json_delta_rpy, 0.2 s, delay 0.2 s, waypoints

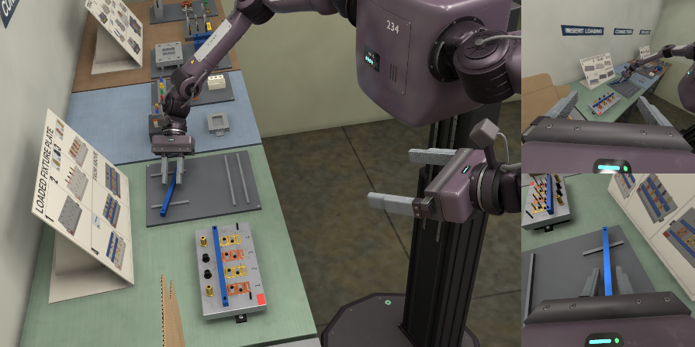R 542 -365 28, 37 64 -68, 87 -50 0, 28. L 355 367 459, 43 -86 -29, -89 -45 3, 110. Base. Camera 781 919 991, -29 -74 -60, -91 41 -7

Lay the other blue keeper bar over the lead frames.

{"right": {"position": {"x": 0.4, "y": 1.8, "z": -1.7}, "rotation": {"roll": -0.1, "pitch": -0.1, "yaw": 0.1}, "grip": 0.00}, "left": {"position": {"x": -1.0, "y": 0.3, "z": 0.2}, "rotation": {"roll": 0.0, "pitch": -0.1, "yaw": 0.0}}, "base": {"forward": 0.1, "left": 0.1, "turn_left": 0.0}}
